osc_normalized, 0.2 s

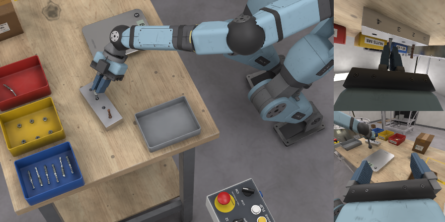R 554 -267 220, 79 61 -7, 61 -77 19, 94. L 844 163 69, 65 38 -66, -50 86 0, 7. Camera 965 1099 1516, -17 -47 -87, -92 38 -3

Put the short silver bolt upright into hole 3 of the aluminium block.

[0.000, 0.000, 0.000, 0.000, 0.000, 0.000, -1.00, 0.001, -0.003, -0.028, 0.000, 0.000, 0.000, 1.00]
